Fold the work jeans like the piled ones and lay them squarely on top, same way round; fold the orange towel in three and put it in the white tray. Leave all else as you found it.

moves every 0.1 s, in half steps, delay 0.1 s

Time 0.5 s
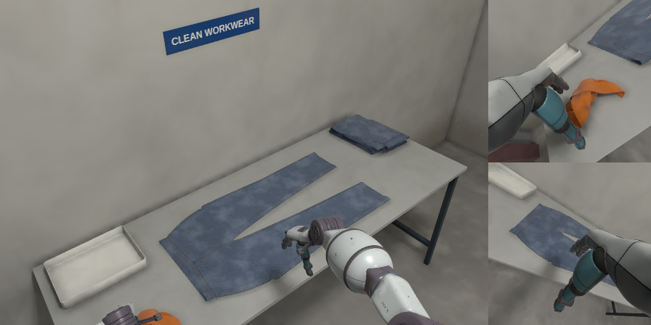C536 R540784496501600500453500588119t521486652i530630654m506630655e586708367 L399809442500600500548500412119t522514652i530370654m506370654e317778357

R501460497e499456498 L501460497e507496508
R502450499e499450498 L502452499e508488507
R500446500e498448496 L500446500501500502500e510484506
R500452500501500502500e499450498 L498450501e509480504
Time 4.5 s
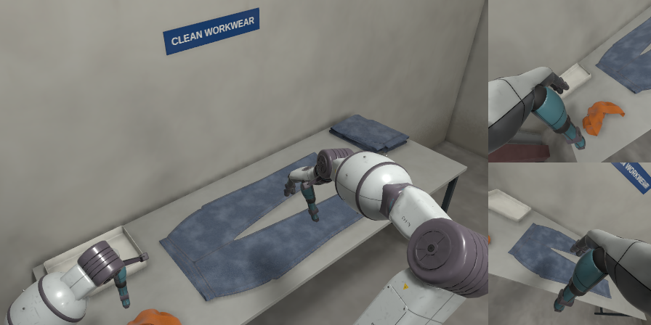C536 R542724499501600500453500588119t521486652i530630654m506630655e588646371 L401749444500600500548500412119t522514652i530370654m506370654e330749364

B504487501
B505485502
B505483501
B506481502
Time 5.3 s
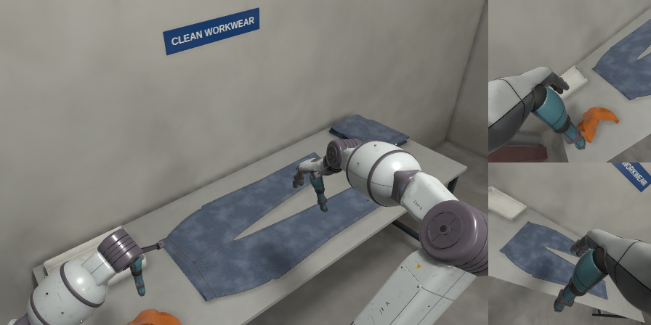C536 R550724510501600500452500588119t521486652i530630654m506630655e597646381 L410749454500600500549500413119t522514652i530370654m506370654e339749372

B508474502
B509473502
B509471503
B510470503
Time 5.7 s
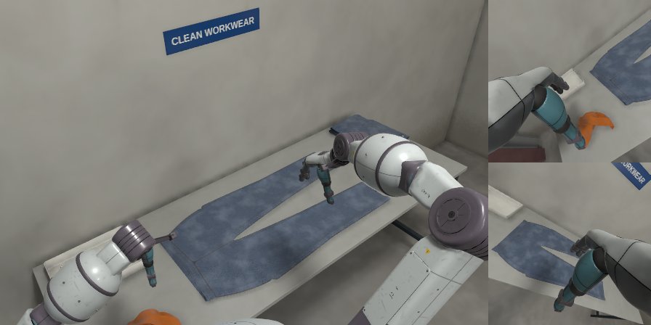C536 R557724520501600500451500587119t521486652i530630654m506630655e606646393 L418749463500600500549500413119t522514652i530370654m506370654e349749381

B510469503
B511468503
B511466503
B511465503
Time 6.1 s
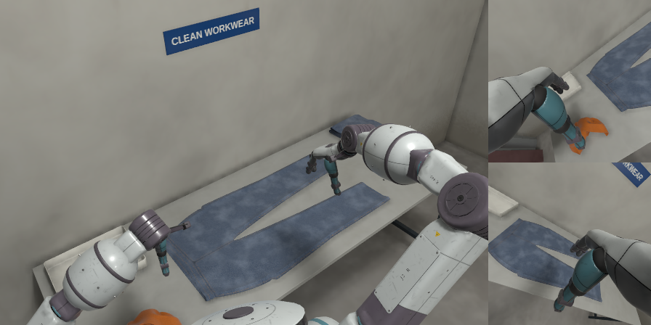C536 R564724529501600500450500587119t521486652i530630654m506630655e612646401 L425749471500600500550500413119t522514652i530370654m506370654e355749388

B511464503
B512464503
B512463503
B512462504
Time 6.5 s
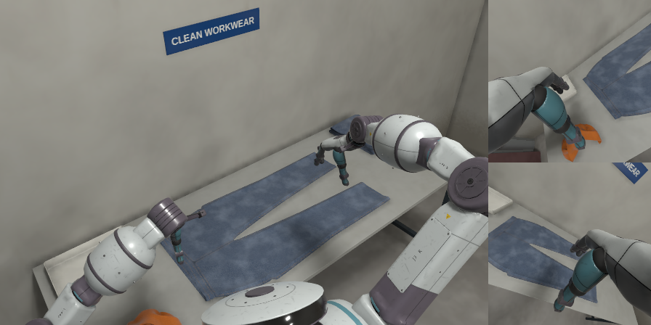C536 R574724543501600500450500586119t521486652i530630654m506630655e625646417 L436749484500600500551500414119t522514652i530370654m506370654e368748401

B513461504
B513460504
B513459503
B513459504
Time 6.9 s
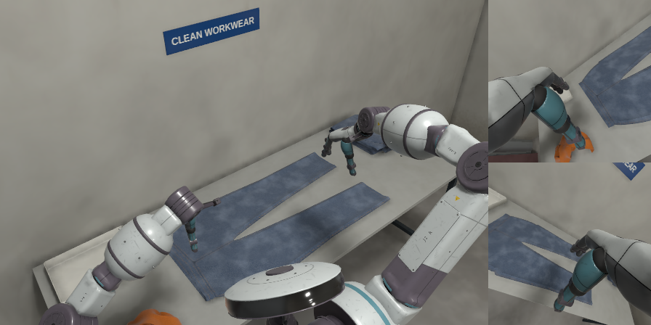C536 R584724557501600500449500586119t521486652i530630654m506630655e636646431 L446749496500600500552500414119t522514652i530370654m506370654e379749412

B513459504
L500500500 B513458504
B514458503
B514458504
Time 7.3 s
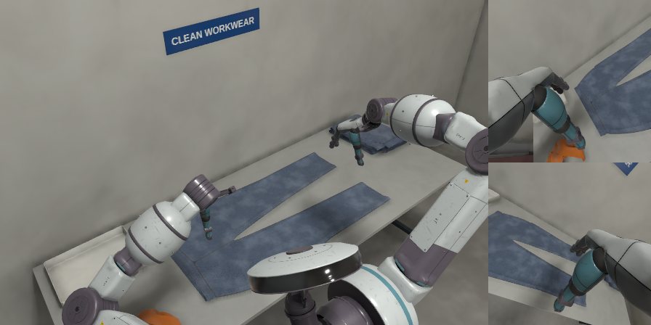C536 R594724571501600501448500585119t521486652i530630654m506630655e647646446 L457749508500600500553500415119t522514652i530370654m506370654e391748424

B514458504
B514457504
B514457504
B514457504
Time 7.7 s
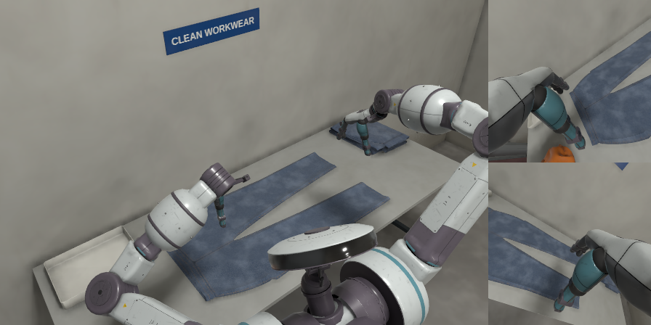C536 R603724586501600500447500585119t521486652i530630654m506630655e658646461 L467749522500600500554500416119t522514652i530370654m506370654e402748436

B513457504
B513457503
B514458504
B514458504
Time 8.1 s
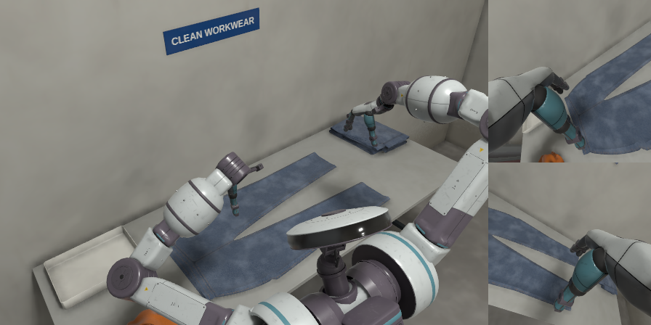C536 R612724599501600500446500584119t521486652i530630654m506630655e667646473 L477749533500600500554500416119t522514652i530370654m506370654e411749446

B513459504
B513459503
B513460503
B513460504
